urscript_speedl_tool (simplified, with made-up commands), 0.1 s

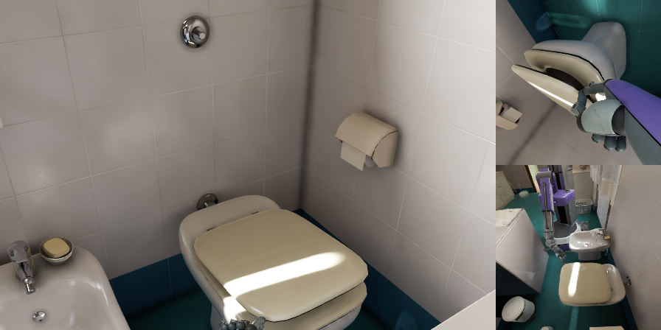R 11 653 603, 27 -44 86, 12 90 42, 0, tips 32 78 94, 29 109 116, 5 29 74, -8 26 69, -19 29 64. Camera 1115, 0 50 87, 100 0 0

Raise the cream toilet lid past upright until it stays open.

speedl(in_tool([-0.016, -0.079, 0.039, 0.56, -0.04, -0.01]), a=5)
rq_move(255)
set_thumb([0.000, 0.000, 0.000])
set_index([0.000, 0.000, 0.000])
set_middle([0.000, 0.000, 0.000])
set_ring([0.000, 0.000, 0.000])
set_little([0.000, 0.000, 0.000])
